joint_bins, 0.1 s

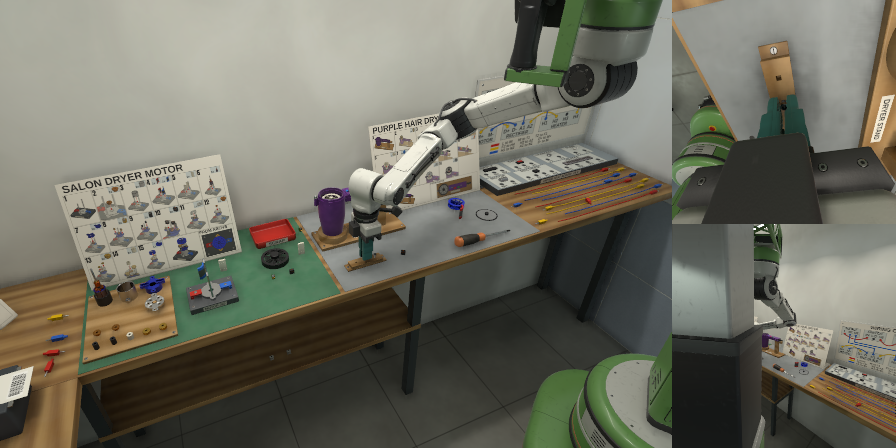R joints 27 63 -113 101 58 -75 28, 767 180 35, 0 0 -100, 82 -57 0, 8. Torso joints 523. Base. Camera 290 1051 793, 46 -70 -55, -84 -53 -3

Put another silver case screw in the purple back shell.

128 130 128 130 129 128 129 0 128 128 128 128
